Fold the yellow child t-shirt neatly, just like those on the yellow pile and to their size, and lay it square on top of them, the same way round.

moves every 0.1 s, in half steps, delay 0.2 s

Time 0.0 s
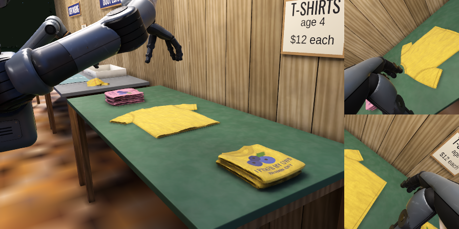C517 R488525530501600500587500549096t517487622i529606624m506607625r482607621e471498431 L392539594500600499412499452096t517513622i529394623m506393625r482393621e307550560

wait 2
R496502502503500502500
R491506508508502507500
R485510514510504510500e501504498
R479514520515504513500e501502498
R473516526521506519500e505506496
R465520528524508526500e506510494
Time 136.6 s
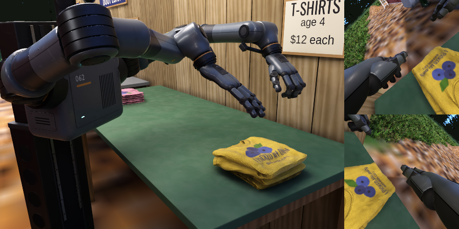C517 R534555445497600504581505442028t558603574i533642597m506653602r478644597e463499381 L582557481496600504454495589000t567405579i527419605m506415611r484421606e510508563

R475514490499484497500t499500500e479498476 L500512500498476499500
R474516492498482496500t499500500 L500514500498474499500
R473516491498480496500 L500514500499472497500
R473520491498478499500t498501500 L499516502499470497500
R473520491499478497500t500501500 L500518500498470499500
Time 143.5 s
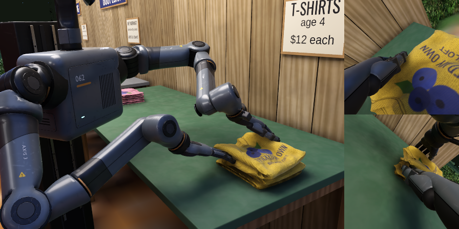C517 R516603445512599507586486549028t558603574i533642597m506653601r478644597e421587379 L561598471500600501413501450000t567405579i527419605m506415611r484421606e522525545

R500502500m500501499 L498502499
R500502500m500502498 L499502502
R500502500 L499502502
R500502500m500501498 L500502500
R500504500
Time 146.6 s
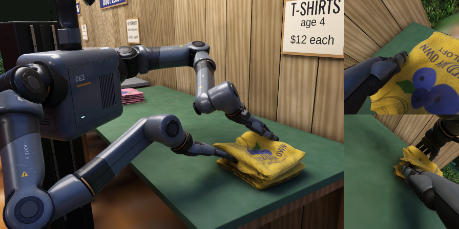C517 R517603445512599508586486550028t558603574i533642597m506653602r478644597e422587379 L561597471500600500413500450000t567405579i527419605m506415611r484421606e522525545

R481496489m500503497 L517496510
R483496490 L517496510
R483498490m500502497 L517496510
R483498490m500500499 L517498510
R483498490m500499501 L517496510
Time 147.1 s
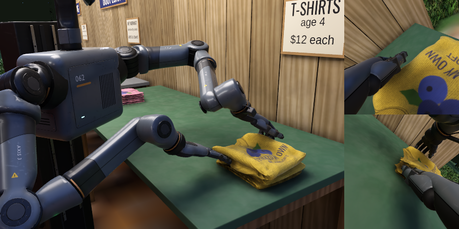C517 R513602442512599508586486550029t558603574i533642597m506654601r478644597e417586377 L565596474500600500413500450000t567405579i527419605m506415611r484421606e522524547

R483496490 L517496510
R483492490 L517492510
R483484490 L516486509
R483478493 L516480509
R485474494 L516476509e497484505
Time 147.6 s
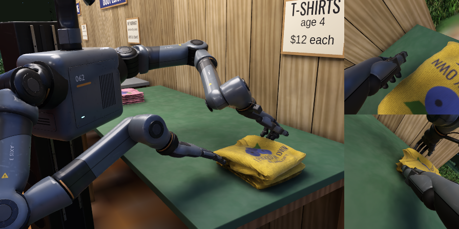C517 R508600440512599508586486550028t558603574i533642597m506653601r478644597e412585375 L570595477500600500413500450000t567405579i527419605m506415611r484421606e521524548

R486474492 L517476507e497482505
R486474492 L517476507
R488478493 L512482507
R493486496 L507488504
hold
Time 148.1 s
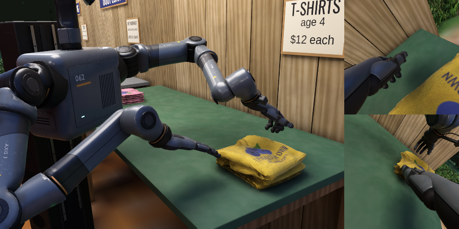C517 R504594437512599508586486550028t558603574i533642597m506653602r478644597e410583372 L575589479500600500413500450000t567405579i527419605m506415611r484421606e520520549

hold
hold
R509496501
R518492501497500501500
R527488502
R536484502499500502500
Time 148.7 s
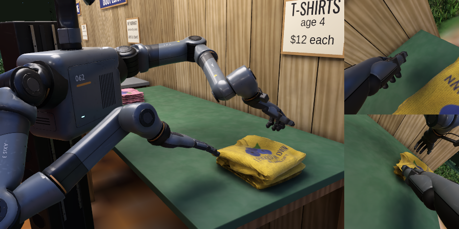C517 R504592437512599508586486550028t558603574i533642597m506653602r478644597e411583371 L575588479500600500413500450000t567405579i527419605m506415611r484421606e520520550

R543480502
R549480503499502502500
R552482502
R553486501497500501500
R552490498497500501500
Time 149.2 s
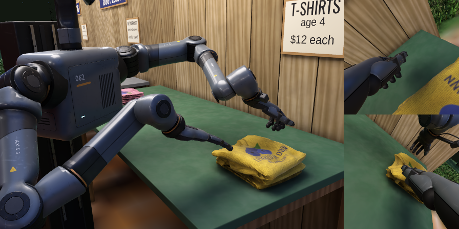C517 R514588438510599506586488549028t558603574i533642597m506653602r478644597e423581372 L575588479500600500413500450000t567405579i527419605m506415611r484421606e520520550

R552492498499500502500
R552494498499500502500
R554494499
R554496499500500500500
R553496496499500502500
